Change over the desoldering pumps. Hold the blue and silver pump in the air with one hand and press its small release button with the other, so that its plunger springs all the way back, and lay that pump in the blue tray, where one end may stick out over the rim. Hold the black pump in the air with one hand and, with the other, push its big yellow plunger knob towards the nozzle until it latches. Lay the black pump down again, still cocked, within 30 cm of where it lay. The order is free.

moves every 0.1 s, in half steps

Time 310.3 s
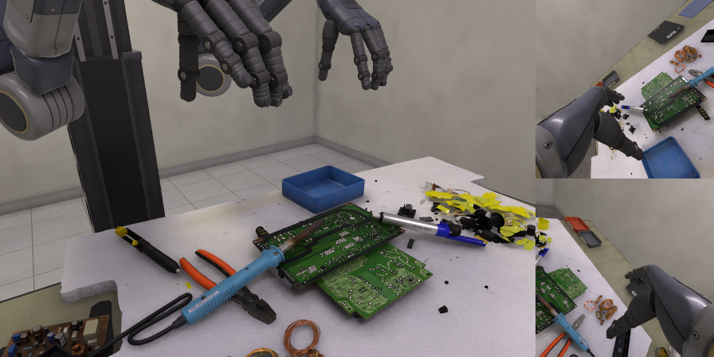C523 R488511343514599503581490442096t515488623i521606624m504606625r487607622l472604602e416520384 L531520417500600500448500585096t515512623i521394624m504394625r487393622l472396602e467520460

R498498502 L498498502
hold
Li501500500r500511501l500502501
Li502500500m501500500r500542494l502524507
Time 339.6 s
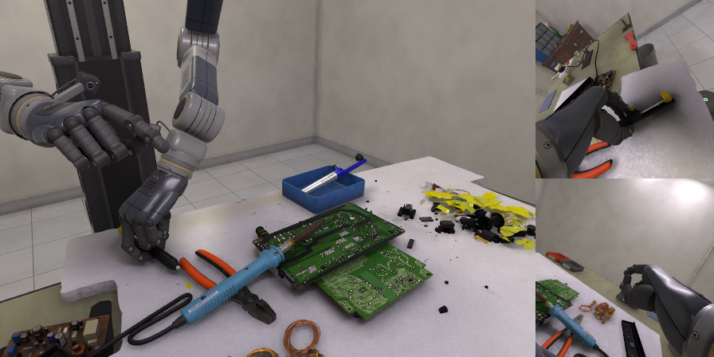C523 R457537355564574478554436445000t533578595i529610621m505540564r490538559l478537555e335499370 L446583385498600502567500575015t514470624i524441626m506440625r490460563l479461557e458511475

R474500515519516492500 L507420493497498506500r500500497l500500498
R467502518523520491500 L516412482492494511500r500500497l500500498
R467502518523522491500 L531430464486490516500r500500497l500500498
R467502518523522491500 L543456449483486524500e497516473
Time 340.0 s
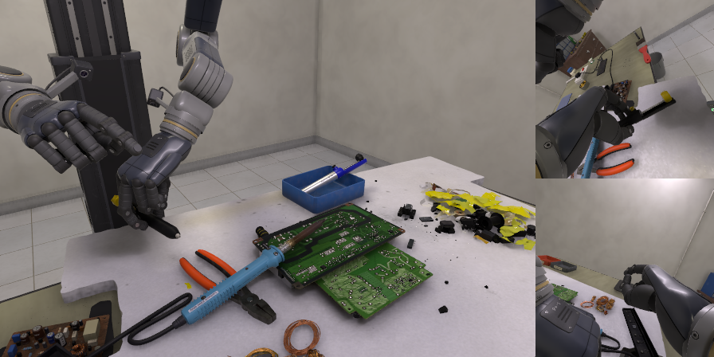C523 R451538358566573480541443429000t533578595i529610621m505540564r490538559l478537555e332497373 L449566381490599496563509577015t515471624i524441626m506441625r490460559l479461554e458510475

R467502518525522491500 L548474442480484528500r500499498l500499498e497522463
R467502518525524491500 L550482440478482527500
R465502518523524491500 L549482438478482525500
R465502520523522491500 L549482434480482526500r499499499l500499499
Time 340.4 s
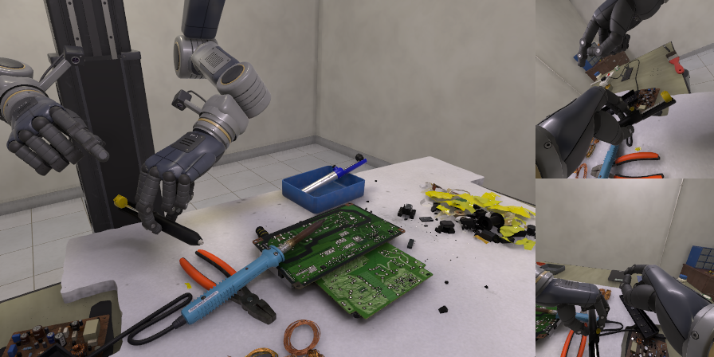C523 R443538362567572482524456413000t533578595i529610621m505540564r490538559l478537555e329494377 L459561367472594479549533581015t515471624i524441626m506441625r491459557l479460552e458515467

R467502520523522491500 L550480430482482528500
R472504516523522491500 L548480426482482528500
R484512512523522491500 L549478420482480528500r500499499l500499499
R497520506521520493500 L547478417484480526500
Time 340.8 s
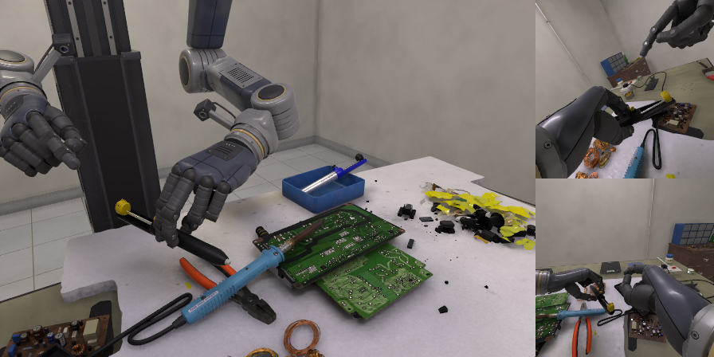C523 R438539365569570483505471404000t533578595i529610621m505540564r490538559l478537555e328492381 L469556350458582462528552581015t514471624i524441626m506441625r490458557l478459551e465521455

R519526496513512496500 L542482427487482522500
R532524490 L531486446490486517500
R523514493 L518492472495492509500
L505496493
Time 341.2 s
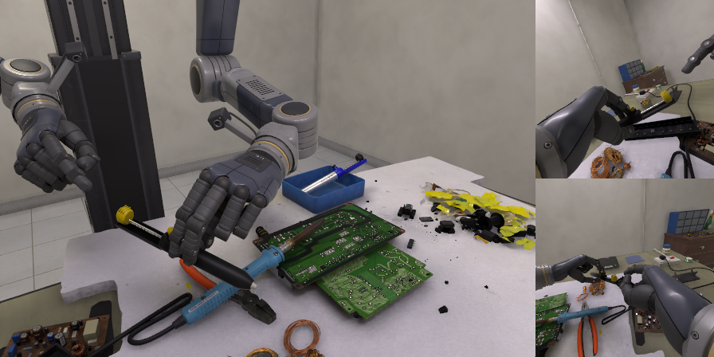C523 R442544364570569483500477403000t533578595i529610621m505540564r490538559l478537555e332498384 L476553337452573452513560579015t514471624i524441626m506441625r490458556l478458551e471523448

hold
hold
L498500502
R502502500 Lt503474491i497514495m500511495r500499500
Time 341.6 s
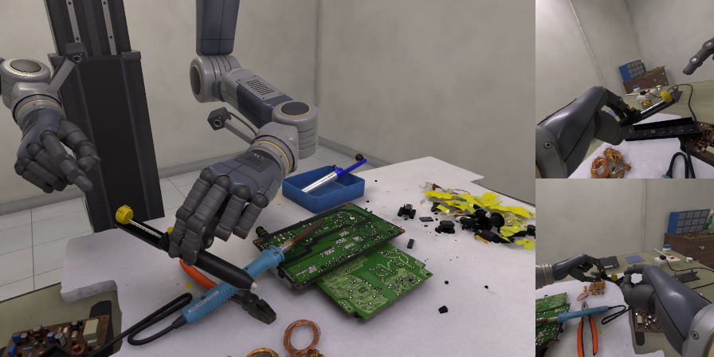C523 R442544364570569483500477403000t533578595i529610621m505540564r490538559l478537555e332498384 L476552337452573452513560579015t514471624i524441626m506441625r490458556l478458551e471523448

R510510497500498500500 Lt504470488i497516494m500513494
R521520495 Lt504469487i497516493m500514493
R531526494500498502500 Lm499514493
R533526492500498502500
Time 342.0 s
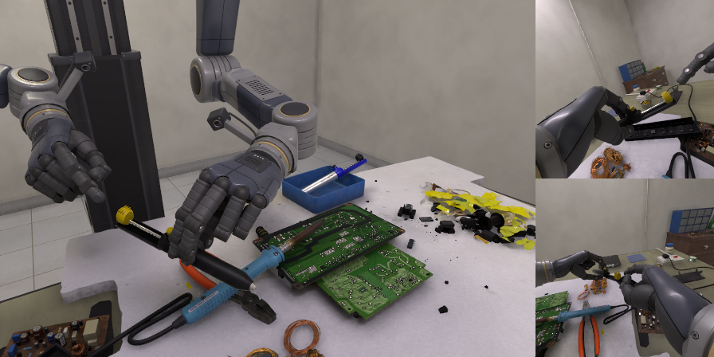C523 R446548363570570484501477403000t533578595i529610621m505540564r490538559l478537555e336502384 L475553337452573452513560579014t514470624i524442626m507440625r490457556l478458551e471523448

R529516492
R523508493
R523506493
R527508492
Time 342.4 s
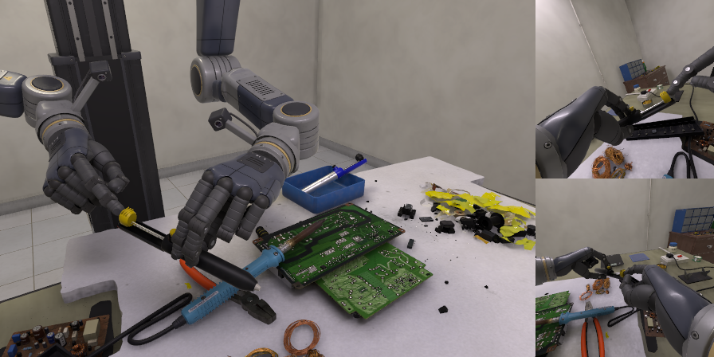C523 R452550361570570484501476403000t533578595i528610621m505540564r490538559l478537555e340506385 L476553337453574451513560579014t514470624i524441626m506440625r490457556l478458551e471523448

R532510490502498500500
R534510490i502500500
R536510491
R536512489
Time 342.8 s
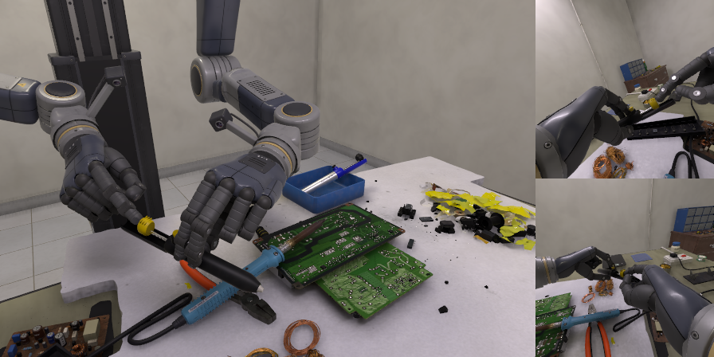C523 R458552358570569483501476403000t533578595i527610621m505540564r490538559l478537555e346510386 L477553336453574451512560579014t513470624i524442626m506440625r490457556l478458551e471523448

R536512489i503499500
R536512491
R531512492
R527510493i503498501 Lt509469488
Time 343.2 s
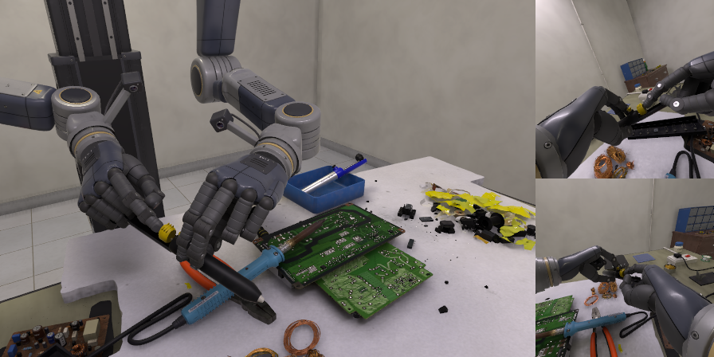C523 R464554356570569482500476403000t533578595i528611621m505540564r490538559l478537555e351514386 L478553336454574451512560579014t510470624i523442625m506441625r490457556l478458551e471523447

R519508494 Lt508470488i497517493
hold
hold
R508508501
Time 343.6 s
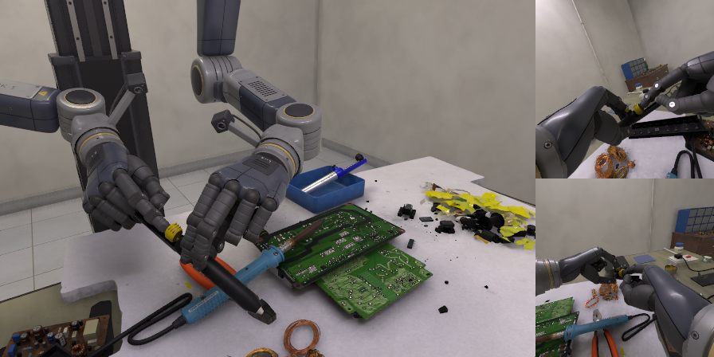C523 R465554355571568481499475403000t533578595i530610621m505540564r490538559l478537555e353515386 L478553336454574451512560579014t510470624i522442625m506441625r490457556l478458551e471523447

R499506504
R489502505i501498501e485492494
R477498507
R466492510i500499501
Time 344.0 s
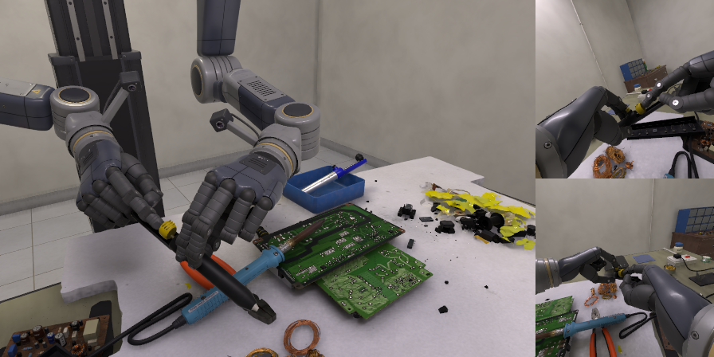C523 R462553356570569483500475403000t533578595i530609622m505540564r490538559l478537555e349513385 L476553336452573452512560579014t510470624i522442625m506441625r490457556l478458551e471523448

R455482516
R445472523i499501500
R436466528i498501499
R436464530
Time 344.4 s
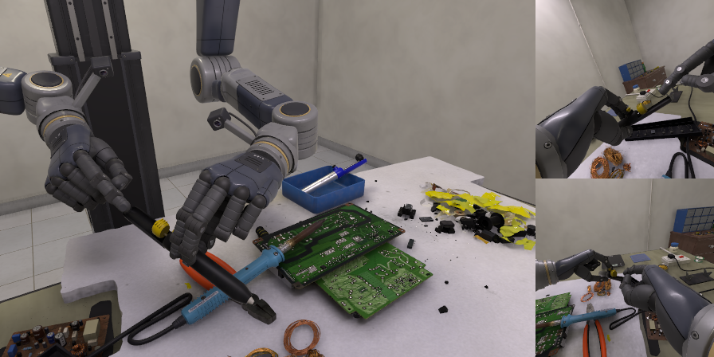C523 R451548361570570485502477403000t533578595i530609622m505540564r490538559l478537555e339505385 L476553337452573452513560579014t511470624i523442626m506441625r490457556l478458551e471523448

R444468527
R457476521
R476486511
hold
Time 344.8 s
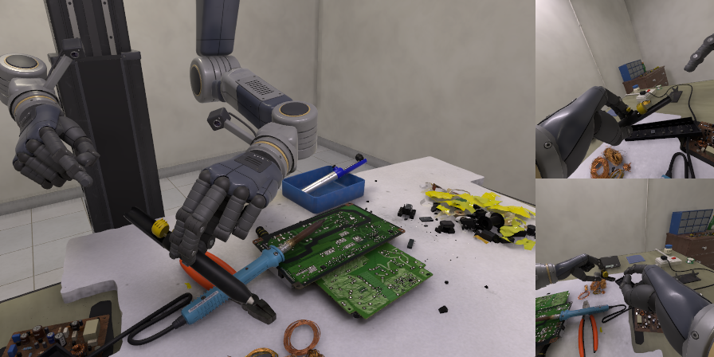C523 R441542365570570485502477403000t533578595i529610621m505540564r490538559l478537555e331496384 L475553337452573452513560579014t511470624i523442626m506441625r490457556l478458551e471523448

hold
hold
L487504519503504492500t506471489i498516494m499513494
L473508539506506485500t505473490i498515494m499512494
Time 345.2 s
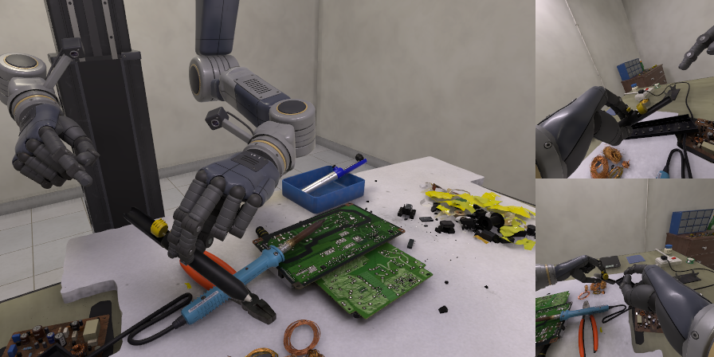C523 R442542365570570485502477403000t533578595i529610621m505540564r490538559l478537555e331496384 L474554339454576454517558579014t511470624i523442626m506441625r490457556l478458551e470523449

L458512557509510479500t505474491i499514495m499511495
L451516566512514473500t505476492
L448518570514514472500i498513495m499510495
L448520570514514472500t506477492
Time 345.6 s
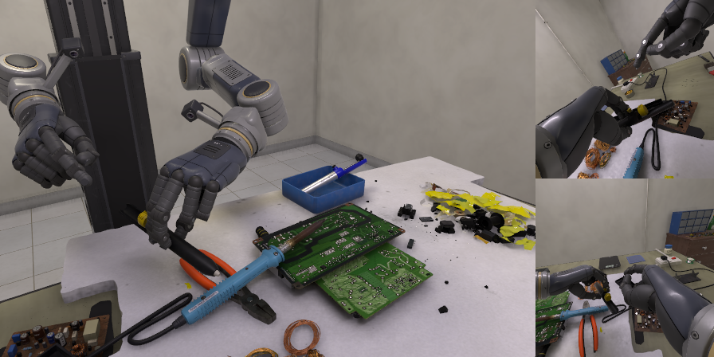C523 R441542365570570485502477403000t533578595i529610621m505540564r490538559l478537555e331496384 L464558354467588465534546582014t510471624i524443626m506441625r490457556l478458551e463519459

L449520568514514472500
L451518564514512472500i498511496m500509496e473470549
L453516562516512472500t506477493e476468545
L456516561518512472500e482468542
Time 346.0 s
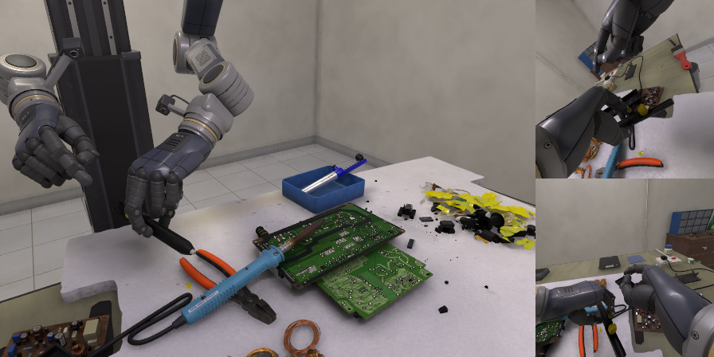C523 R441542365570570485502477403000t533578595i529610621m505540564r490538559l478537555e331496384 L454562368484596478550527582014t511471624i523442626m507441625r490457556l478458551e457512471

L456518561518514472500e485470540
L456520559516514472500e481470536
L458530555516512474500
L463542550515510476500
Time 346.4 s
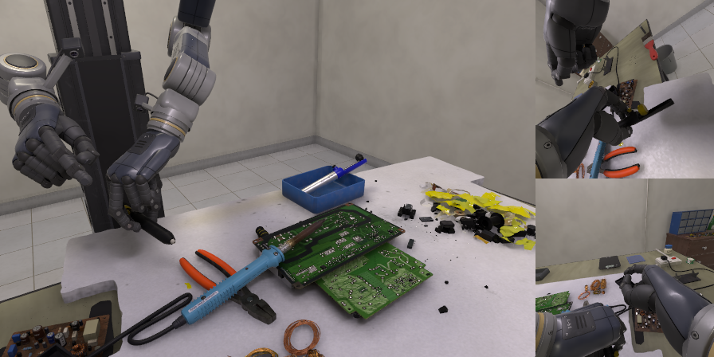C523 R441542365570570485502477403000t533578595i529610621m505540564r490538559l478537555e331496384 L445568381502600491561506579014t511471624i523442626m507441625r490457556l478458551e453506479

L475556535510506483500
L488564517
L497560506500502498500
L502548500
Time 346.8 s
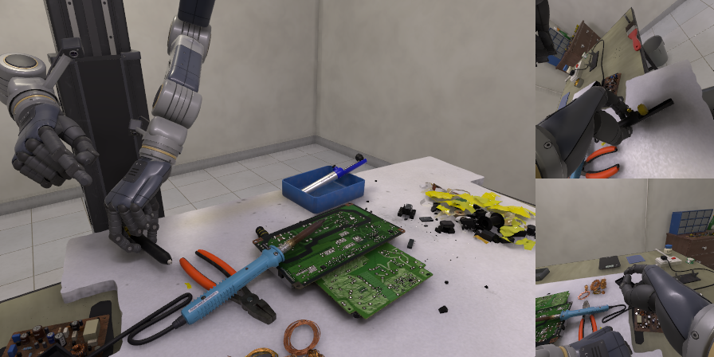C523 R441542365570570485502477403000t533578595i529610621m505540564r490538559l478537555e331496384 L443581385508599494563500577014t511471624i523442626m507441625r490457556l478458551e453505479

L502532500
L502520500
hold
L500502500
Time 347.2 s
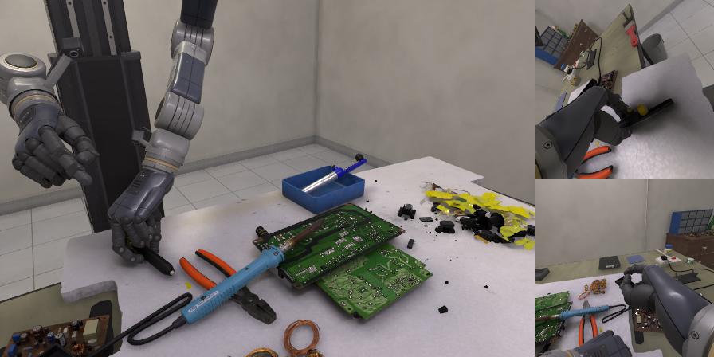C523 R441542365570570485502477403000t533578595i529610621m505540564r490538559l478537555e331496384 L443585384508599493563500577014t511471624i523442626m507441625r490457556l478458551e455507478

hold
hold
Lt504483495i499509497m499506498
Lt501494499i500503499m500502499
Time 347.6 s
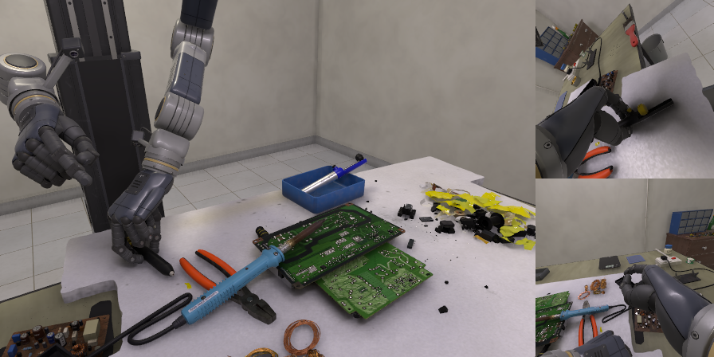C523 R441542365570570485502477403000t533578595i529610621m505540564r490538559l478537555e331496384 L443585384508599493563500577015t511471624i524442626m507440625r490457556l478458551e455507478

Lt500501500i500499500m500499500
Lt500502500i499498500m500498500
Lt500503500i499497500m500497500
Lt500504500i500496500m500496500
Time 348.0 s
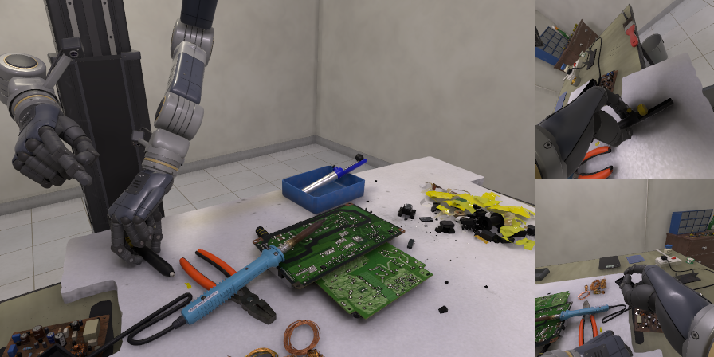C523 R441542365570570485502477403000t533578595i529610621m505540564r490538559l478537555e331496384 L443585384508599493563500577020t510474624i523440626m507438625r490457556l478458551e455507478

Lt502509500i500487500m500489500r500502503l500502504
Lt503505500r500502506l500501503
Lt504502500m499493500r500501504l501502506
Lr500500502
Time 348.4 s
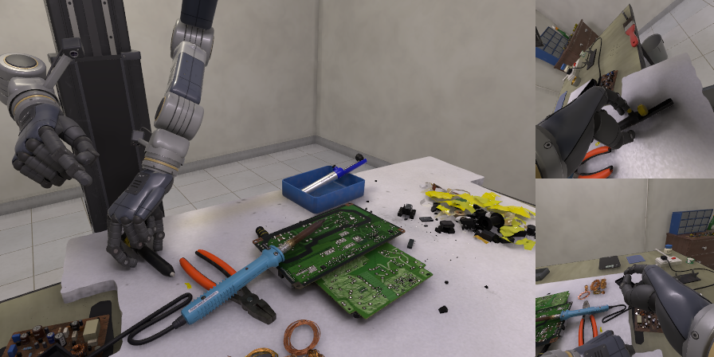C523 R441542365570570485502477403000t533578595i529610621m505540564r490538559l478537555e331496384 L443585384508599493563500577037t514480624i523427626m507428625r490459561l478460556e455507478

Lr500500502l500500503
Li501500499l500500502
L500498502r500500502l500500502
L500488502r500500502e488494502
L500474502r500500502e485490506
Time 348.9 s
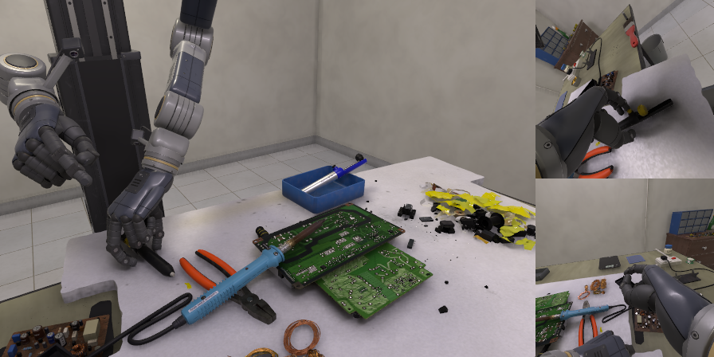C523 R441542365570570485502477403000t533578595i529610621m505540564r490538559l478537555e331496384 L443584385508599493563500577037t514479624i524427625m506427625r490459563l478460559e454507478

L498450502r500500502e485484510
L498430502l501501501e482478514
L500414502r500501501
L500410502r500501501
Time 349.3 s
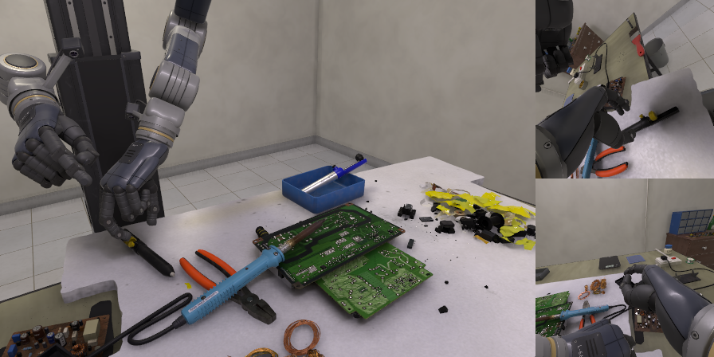C523 R441542365570570485502477403000t533578595i529610621m505540564r490538559l478537555e331496384 L442569385508599493563500577037t514479624i524427625m506427625r490459565l479461560e450502481

L502420500
L502438500
L500466500
hold
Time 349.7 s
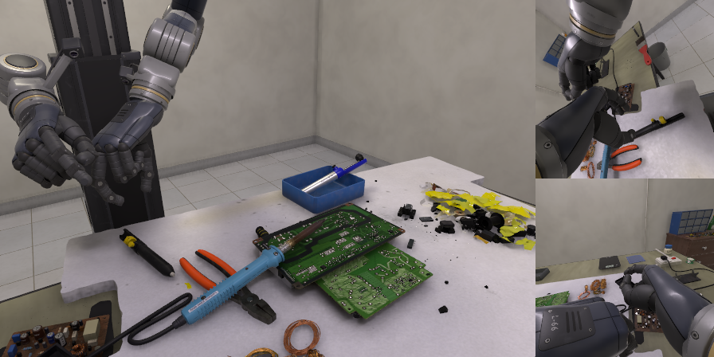C523 R441542365570570485502477403000t533578595i529610621m505540564r490538559l478537555e331496384 L442556385508599493563500577037t514479624i524427625m506427625r490460566l479461560e448500482

hold
L502500500
hold
hold
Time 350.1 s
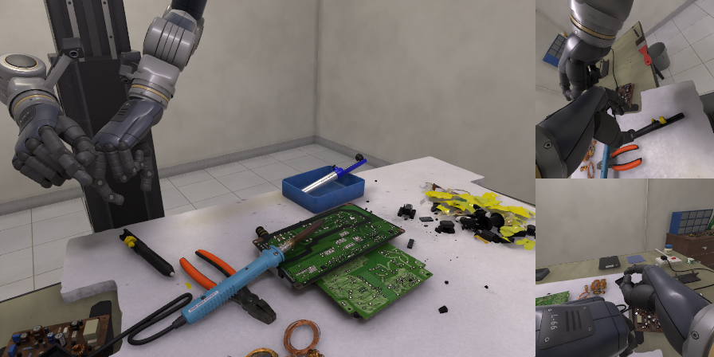C523 R441542365570570485502477403000t533578595i529610621m505540564r490538559l478537555e331496384 L442556385508599493563500577037t514479624i524427625m506427625r490460566l479461560e448500482

hold
hold
hold
hold
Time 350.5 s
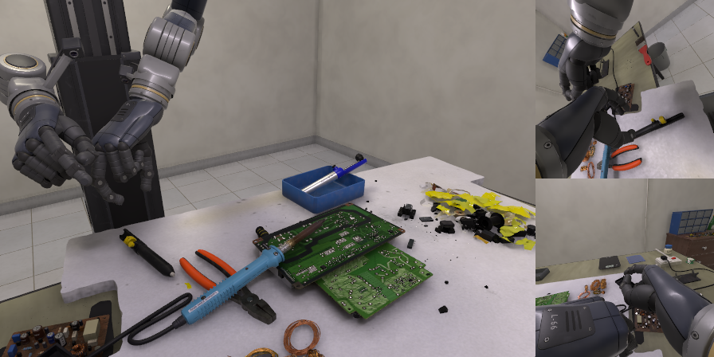C523 R441542365570570485502477403000t533578595i529610621m505540564r490538559l478537555e331496384 L442556385508599493563500577037t514479624i524427625m506427625r490460566l479461560e448500482

done
